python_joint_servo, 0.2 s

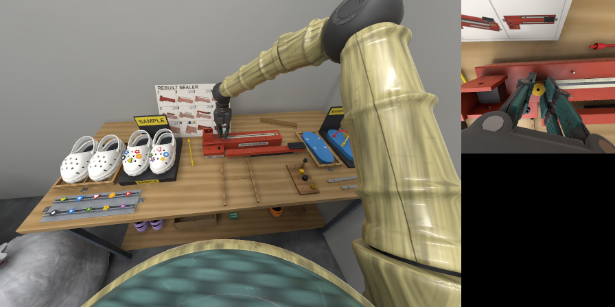R joints 123 1 40 84 -42 -54 60, 802 94 85, 1 0 -100, -16 -99 -1, 20. Torso joints 579. Base. Camera 132 5 609, 70 5 -71, 7 -100 0
arm.servo_j([2.153, 0.018, 0.694, 1.464, -0.733, -0.949, 1.051])
arm.gripper.move(0.020)
torso.move(0.579)
base.move(0.000, 0.000, 0.000)

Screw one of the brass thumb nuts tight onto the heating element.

arm.servo_j([2.197, -0.035, 0.617, 1.466, -0.616, -0.901, 1.429])
arm.gripper.move(0.016)
